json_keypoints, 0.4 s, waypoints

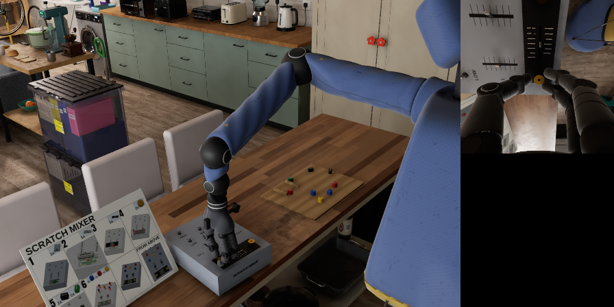R 639 176 107, 1 1 -100, -99 14 0, 21, tips 0 -22 177, 15 22 178, -15 21 179. Base. Camera -265 1044 1087, 62 -64 -45, -73 -68 -5
{"arm": {"points": [637.9, 174.7, 226.7, 658.7, 173.4, 106.8, 618.3, 179.2, 106.7], "thumb": [0.0, -22.1, 176.6], "index": [15.2, 21.8, 178.0], "middle": [-15.2, 20.6, 178.5]}, "base": [0.0, 0.0, 0.000]}

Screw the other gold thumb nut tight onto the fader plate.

{"arm": {"points": [638.1, 176.4, 225.6, 652.7, 175.0, 105.6, 624.0, 179.4, 105.6], "thumb": [0.0, -15.7, 176.6], "index": [15.2, 13.9, 178.0], "middle": [-15.2, 18.1, 178.5]}, "base": [-0.2, 0.1, 0.001]}
